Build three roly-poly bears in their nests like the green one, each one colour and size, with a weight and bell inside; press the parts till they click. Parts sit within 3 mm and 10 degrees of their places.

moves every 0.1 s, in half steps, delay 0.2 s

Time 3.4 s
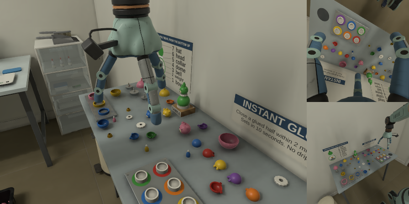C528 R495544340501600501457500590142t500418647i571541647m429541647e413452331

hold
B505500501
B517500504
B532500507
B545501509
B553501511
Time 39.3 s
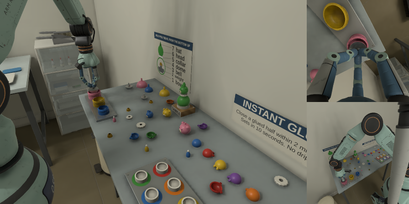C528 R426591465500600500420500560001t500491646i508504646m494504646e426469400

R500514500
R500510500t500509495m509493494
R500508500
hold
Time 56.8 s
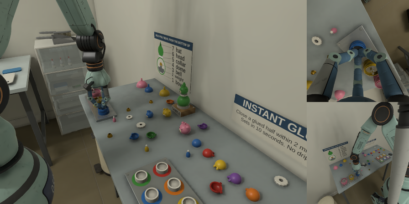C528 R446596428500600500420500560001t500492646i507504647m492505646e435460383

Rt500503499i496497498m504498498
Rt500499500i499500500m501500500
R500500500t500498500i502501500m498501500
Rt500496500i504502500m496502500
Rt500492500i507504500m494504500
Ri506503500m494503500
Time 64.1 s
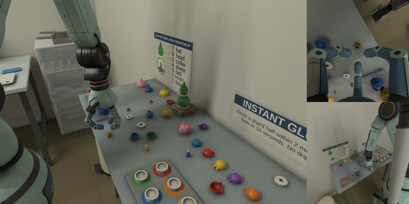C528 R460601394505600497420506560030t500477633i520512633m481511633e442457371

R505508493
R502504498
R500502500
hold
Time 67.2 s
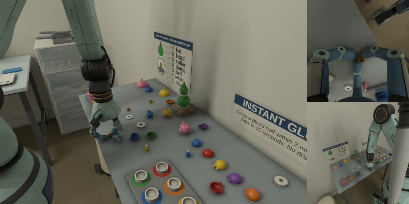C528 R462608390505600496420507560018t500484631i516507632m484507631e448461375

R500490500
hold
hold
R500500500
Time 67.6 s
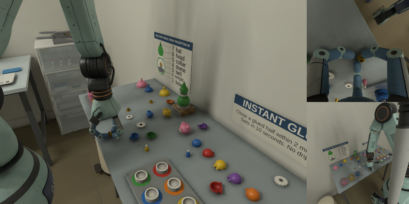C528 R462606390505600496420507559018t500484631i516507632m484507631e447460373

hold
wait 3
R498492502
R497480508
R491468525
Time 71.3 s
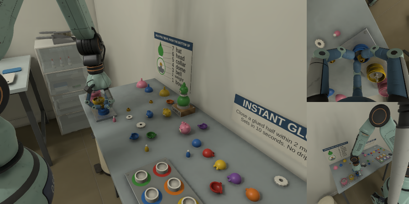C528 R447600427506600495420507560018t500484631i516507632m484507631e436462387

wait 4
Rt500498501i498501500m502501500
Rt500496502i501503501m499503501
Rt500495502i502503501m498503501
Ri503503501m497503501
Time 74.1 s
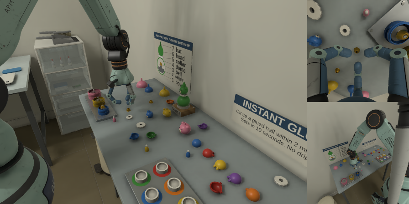C528 R470601435504600495432507573030t500477633i520511633m481512632e446470390

R500508500
hold
hold
R502500498
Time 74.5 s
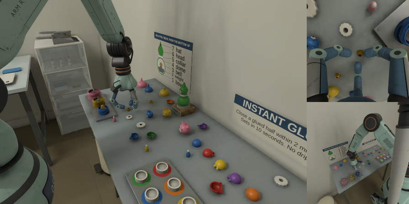C528 R471604435505600495432507573030t500477633i520511633m481512632e447471392

R503502495
R505506493
R505508495
R502512498
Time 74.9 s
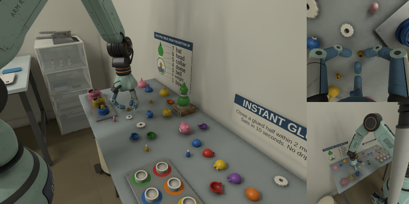C528 R472605434505600495432507573030t500477633i520511633m481512632e447471392

R500518500
R500518500
R500512500
R500506500
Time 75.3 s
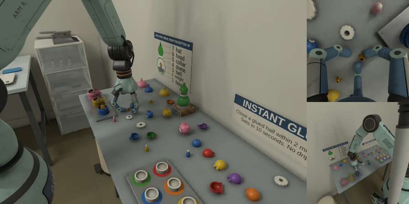C528 R472608434505600495432507573030t500477633i520511633m481512632e449473393

hold
Rm499500501
hold
Rt500505500i496498501m503498501
R502504500500498500500
Rt500505500i496498501m504498501
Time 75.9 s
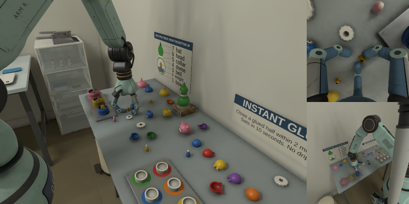C528 R472608434505600495432507573027t500478633i519511632m481511632e449474393

Rt500504500i496498501m504498501
R500502498500502500500t500500499i499500500m501500500
Rt500500498i496498498m503498498
Rt500500498i496498497m504498497
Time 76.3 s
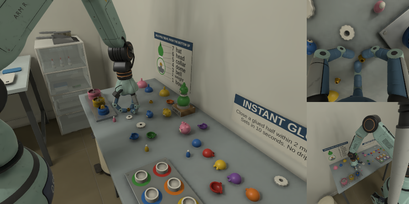C528 R472608434505600495431507572019t500484633i516509633m484509633e449473393

Rt500501499
hold
hold
hold
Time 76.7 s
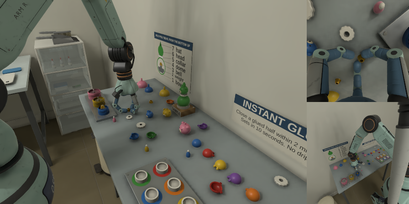C528 R472608434505600495432507573018t500484631i516507632m484508632e449474393

R500498500
R500494500
R500490500
R500488500
hold
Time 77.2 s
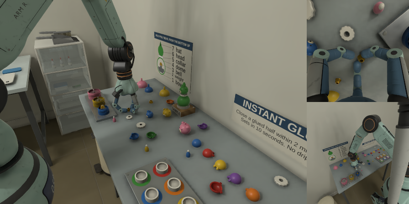C528 R472608434505600495432507573018t500484631i516507632m484508632e448473393

R500498500
hold
hold
hold
hold
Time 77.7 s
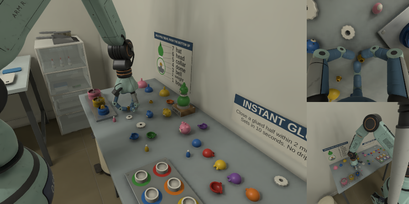C528 R472606434505600495432507573018t500484631i516507632m484508632e448472392

hold
R500492500
R496480501
R482468504500502500500
R467460511
R446458518
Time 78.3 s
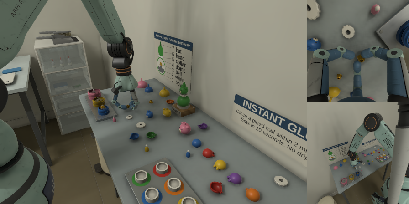C528 R470602434505600495432507573018t500484631i516507632m484508632e446470390

R427462524
R415472526
R411480528
R415488526
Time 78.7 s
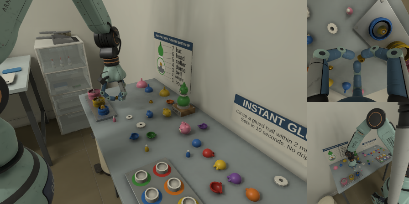C528 R455594439505600495432507573018t500484631i516507632m484508632e438464389

R428494522
R450496515
R469498510
R484500504
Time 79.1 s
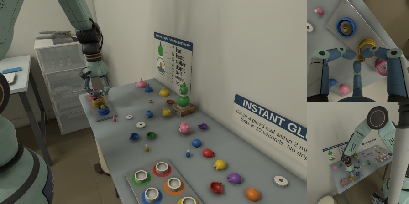C528 R439592444505600495432507573018t500484631i516507632m484508632e431463391

hold
hold
hold
hold
hold
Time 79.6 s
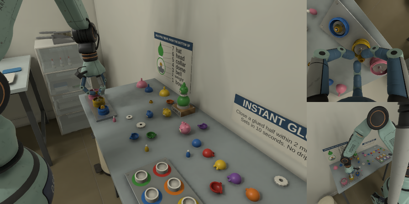C528 R438592444504600495432507573018t500484631i516507632m484508632e430463391

R500502500
R500506500
R502508500
R502508500
R500508498
R500508498
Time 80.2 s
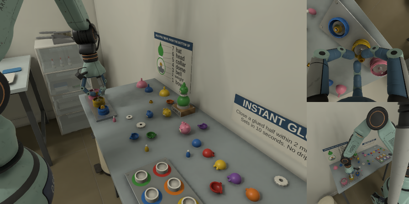C528 R438594444504600495432507573018t500484631i516507632m484508632e430464392

R500510500
R500510500
R500510500
R500510500
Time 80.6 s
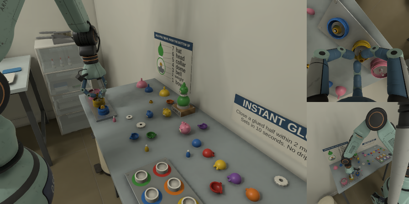C528 R438596444504600495432507573018t500484631i516507632m484508632e431465393

R500510500
R500510500
R500508500
hold
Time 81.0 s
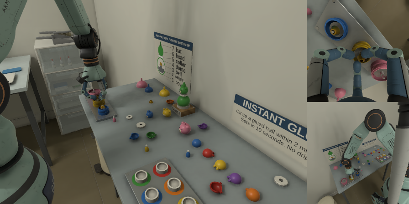C528 R438598444504600495432507573018t500484631i516507632m484508632e431466395

R500502500
hold
hold
hold
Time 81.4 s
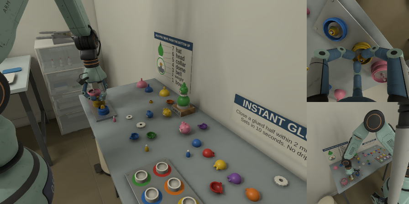C528 R438599444504600495432507573018t500484631i516507632m484508632e431467395

hold
Ri496500498
R500498500t500498501i499501499m501501499
Rt500496501i501503500m499502500
Rt500495502i502503501m498503501
Ri503503501
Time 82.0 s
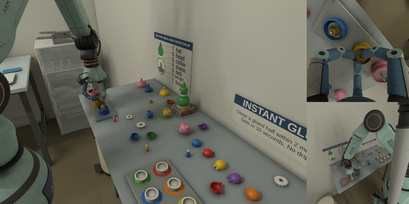C528 R438598444504600495432507573020t500482631i516508632m484509631e431466395

hold
Ri501501500
hold
R500498500
R500496500
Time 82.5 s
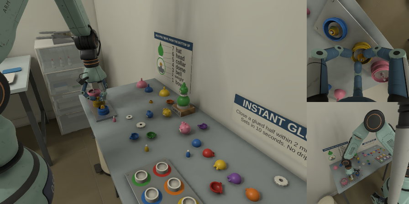C528 R438598444504600495432507573027t500478633i519511632m482511633e431466395

R500494500
R500492500
R500486500t500499500i501501500m498501500
R502480500
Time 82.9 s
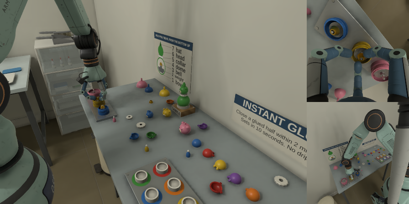C528 R438597444505600495432507573027t500478633i518511632m482511633e431466394

R510480501
R525484503i501500500
R543488506
R566494509
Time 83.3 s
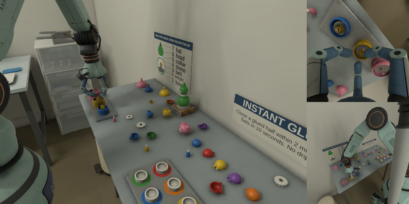C528 R441593444504600495432507573029t500478633i519512632m480512633e431464392

R586500510
R597506513
R601508514
R601510514
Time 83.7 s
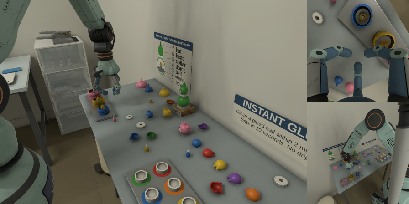C528 R461593447504600495432506573030t500477633i520511632m480512633e439467392

R603514514
R603522514
R592530511
R576534510
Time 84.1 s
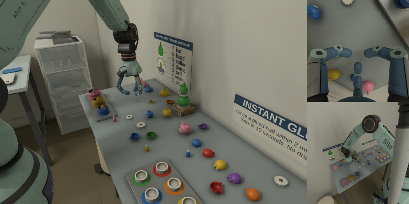C528 R483597450504600495432506573030t500477633i520511632m480512633e449475395

R556532508
R535526505
R516518502
R506508501
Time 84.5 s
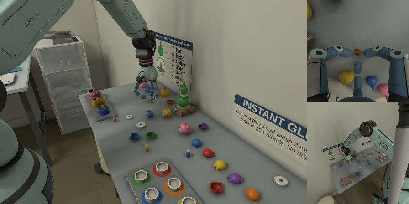C528 R494603452504600495432507573030t500477633i520511632m480512633e456484398

hold
hold
R503504495
R505510493
R505516495
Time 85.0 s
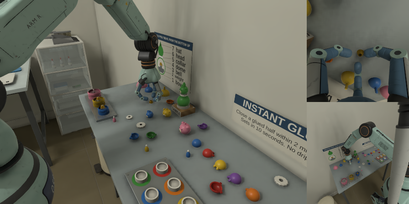C528 R495604452505600495432507573030t500477633i520511632m480512633e457485399

R502518498
R500518500
R500514500
R500506500
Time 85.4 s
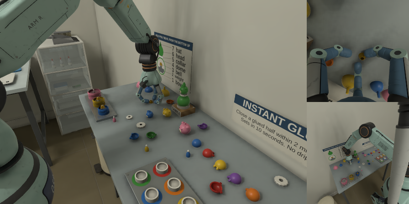C528 R495607451505600495432507573030t500477633i520511632m480512633e458487399

hold
hold
R500504498498498500500t500505500i496498501m503498501
R500504498498496500500
R498504498500498500500t500505500m503498501
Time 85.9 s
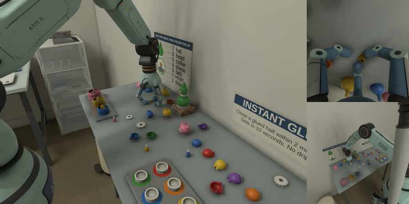C528 R495608451505600495432507573029t500478633i520511632m480512632e458487400

R498504498500502500500t500504500i496498501m504498501
Rm504498501
Rt500500499i498499499m502499499
Rt500500498i496498497m504498497
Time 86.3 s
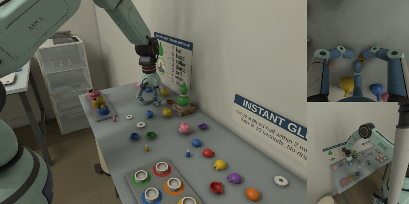C528 R495608451505600495432507573019t500484633i516509633m484509632e458487400

Rm504499497
hold
hold
R502500500
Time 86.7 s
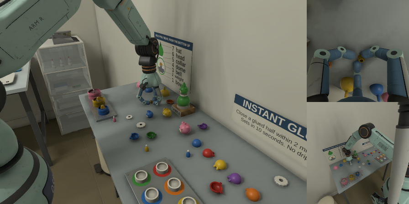C528 R495608451505600495432507573018t500485631i516507632m484508632e458487400

R502496500
R500490500
R498488500
hold
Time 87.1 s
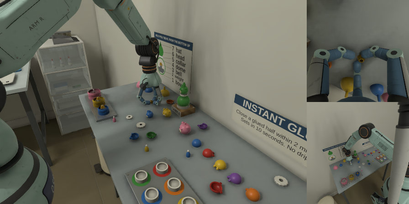C528 R495608451505600495432507573018t500485631i516507632m484508632e458487399

R500498500
hold
hold
hold
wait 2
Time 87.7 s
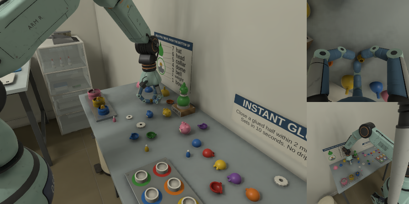C528 R495607451505600495432507573018t500485631i516507632m484508632e457486399

R498492500
R492482501
R475468506
R457458508
R437460511
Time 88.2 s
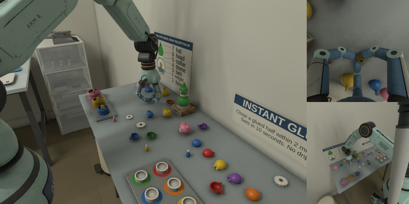C528 R493603451505600495432507573018t500485631i516507632m484508632e455483398

R419466515
R411476516
R405484517
R407490517
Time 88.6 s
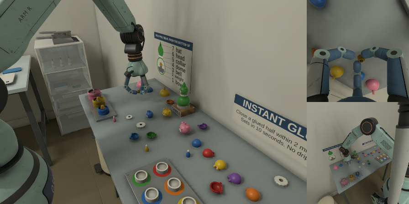C528 R476595454505600495432507573018t500485631i516507632m484508632e446476397

R408492519
R405494517
R405492517
R405492517
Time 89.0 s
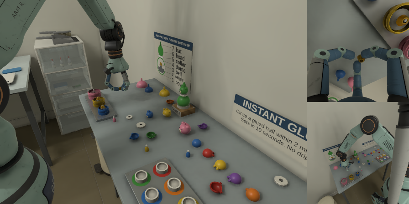C528 R455593458505600495432507573018t500485631i516507632m484508632e437472399

R410494519
R417496515
R429498512
R451500509500500500500
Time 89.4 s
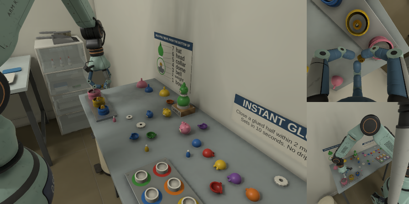C528 R435592461505600495432507573018t500485631i516507632m484508632e428470401

R469500506
R486500504
hold
R500500500
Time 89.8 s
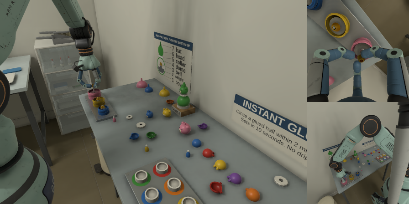C528 R427592463505600495432507573018t500485631i516507632m484508632e425471402

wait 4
R500502500
R500506500
R500508500
R500508500
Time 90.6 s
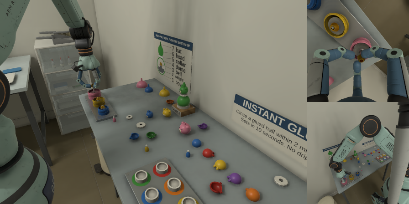C528 R427592463505600495432507573018t500485631i516507632m484508632e425471402

R500508500
R498510500
R498510500
R500510500
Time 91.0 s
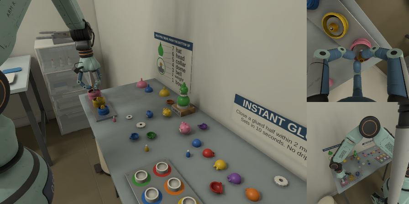C528 R427594463505600495432507573018t500485631i516507632m484508632e425472403

R500510500
R500508500
R500508500
R500510500
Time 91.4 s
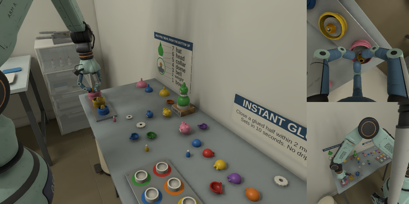C528 R427596463505600495432507573018t500485631i516507632m484508632e425473404

hold
hold
hold
hold
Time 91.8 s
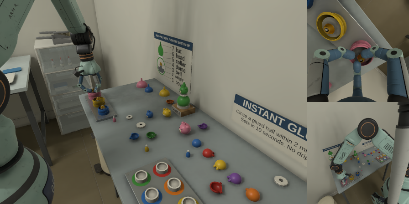C528 R427598463505600495432507573018t500485631i516507632m484508632e425473405

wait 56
Rt500499500i497500499m503500499
Rt500497501i500502500m501501500
Rt500495502i502503501m498503501
Rt500495501i503504501
hold
hold
